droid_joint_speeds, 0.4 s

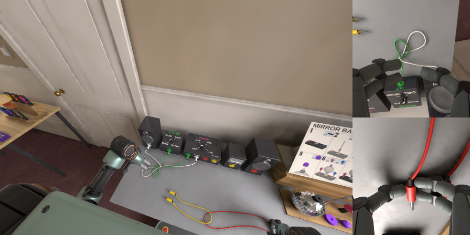R joints -33 40 103 26 -64 3, 262 -450 1, 8 -14 -99, 98 18 6, 12, tips 0 -15 130, 12 13 130, -12 14 130. L joints -14 23 131 24 -104 -89, 357 280 177, 17 -4 -99, 25 97 0, 27, tips 0 22 130, 12 -22 131, -12 -22 130. Torso joints 810. Base. Camera 130 21 815, 69 19 -70, 26 -96 0

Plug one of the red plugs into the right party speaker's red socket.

[0.01, 0.00, 0.01, 0.00, -0.07, -0.01, 1.00, 0.000, 0.036, -0.030, 0.000, -0.028, -0.021, 0.000, -0.044, -0.021, 0.00, 0.00, 0.00, 0.00, 0.00, 0.00, 0.79, 0.000, 0.000, 0.000, 0.000, 0.000, 0.000, 0.000, 0.000, 0.000, 0.000, 0.000, 0.000, 0.000]
